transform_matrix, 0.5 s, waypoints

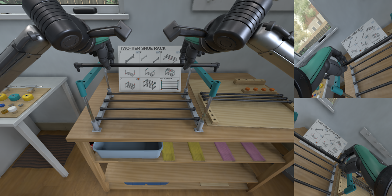R 568 -129 317, 42 0 -91, 91 1 42, 7, tips 15 35 124, 25 57 126, 6 57 125, -10 43 56, -22 42 51. L 568 132 317, 42 0 -91, -91 -1 -42, 7, tips 15 -35 124, 24 -57 125, 6 -57 125, -10 -43 56, -22 -42 51. Base. Head 0 27. Camera 166 1 471, 80 0 -60, 0 -100 0
right matrix: -0.007 0.909 0.418 0.568 1.000 0.007 0.001 -0.129 -0.002 0.418 -0.909 0.317; gripper: 0.007; thumb: 0.015 0.035 0.124; index: 0.025 0.057 0.126; middle: 0.006 0.057 0.125; ring: -0.010 0.043 0.056; little: -0.022 0.042 0.051
left matrix: 0.005 -0.908 0.419 0.568 -1.000 -0.006 0.001 0.132 0.002 -0.419 -0.908 0.317; gripper: 0.007; thumb: 0.015 -0.035 0.124; index: 0.024 -0.057 0.125; middle: 0.006 -0.057 0.125; ring: -0.010 -0.043 0.056; little: -0.022 -0.042 0.051
base: 0.000 0.000 0.000
head: 0.001 0.471

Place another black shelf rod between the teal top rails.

right matrix: 0.001 0.908 0.418 0.568 1.000 0.000 -0.002 -0.131 -0.002 0.418 -0.908 0.299; gripper: 0.000; thumb: 0.015 0.052 0.118; index: 0.022 0.045 0.122; middle: 0.005 0.050 0.122; ring: -0.010 0.043 0.055; little: -0.021 0.041 0.051
left matrix: -0.001 -0.908 0.420 0.570 -1.000 0.001 0.000 0.130 -0.001 -0.420 -0.908 0.299; gripper: 0.000; thumb: 0.016 -0.052 0.118; index: 0.022 -0.049 0.122; middle: 0.005 -0.049 0.121; ring: -0.010 -0.042 0.056
head: 0.007 0.474
